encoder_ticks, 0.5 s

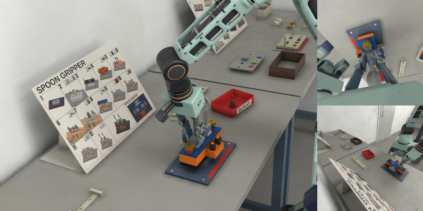R joints -30 24 -6 108 -15 61 136, 428 100 111, -7 -33 -94, 98 -22 0, 23. Torso joints 293. Base. Camera 122 1139 814, 32 -82 -48, -94 -32 -8
1705,2323,1974,3276,1874,2743,3590,23,293,0,0,2048

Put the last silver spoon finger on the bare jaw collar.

1706,2322,1975,3276,1873,2744,3590,42,293,0,0,2048
